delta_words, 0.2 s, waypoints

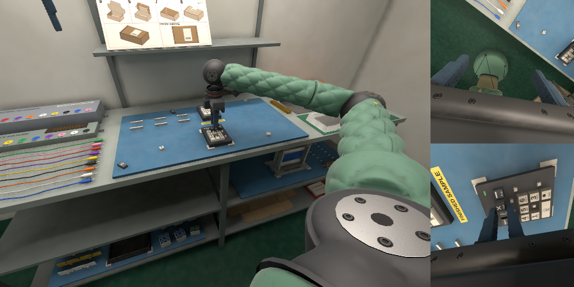R -2 394 670, 0 100 0, 32 0 -95, 17. L -351 25 375, 0 100 0, 77 0 64, 110. Base. Camera 461, 0 60 80, 100 0 0

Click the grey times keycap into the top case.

R left 5 near 2 tipaway 0 close 5 L right 0 B500500500
